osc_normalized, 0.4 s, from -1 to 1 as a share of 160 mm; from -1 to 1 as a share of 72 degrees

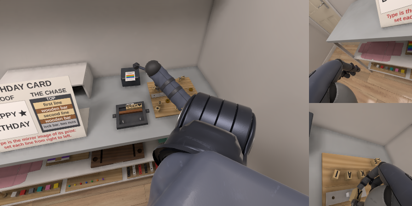R 373 -625 91, 0 0 -100, 6 -100 0, 10, tips 15 30 124, 16 65 125, 7 45 62, -10 43 56, -22 42 51. L 611 227 99, 0 0 -100, -100 0 0, 96, tips 15 12 123, 21 -106 124, 4 -106 125, -13 -107 122, -28 -104 102. Base. Head -60 48. Camera 89 -68 653, 33 -58 -75, -87 -50 0

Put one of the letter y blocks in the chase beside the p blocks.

[0.326, 0.482, -0.012, -0.001, -0.007, 0.239, 1.00, 0.000, 0.000, 0.000, 0.000, 0.000, 0.000, 0.000, 0.000, 0.000, 0.000, 0.000, 0.000, 0.000, 0.000, 0.000, 0.000, 0.000, 0.000, 0.000, 0.000, 0.000, -1.00, 0.000, 0.000, 0.000, 0.000, 0.000, 0.000, 0.000, 0.000, 0.000, 0.000, 0.000, 0.000, 0.000, 0.000, 0.000, 0.000, 0.000, 0.000, 0.000, 0.000]
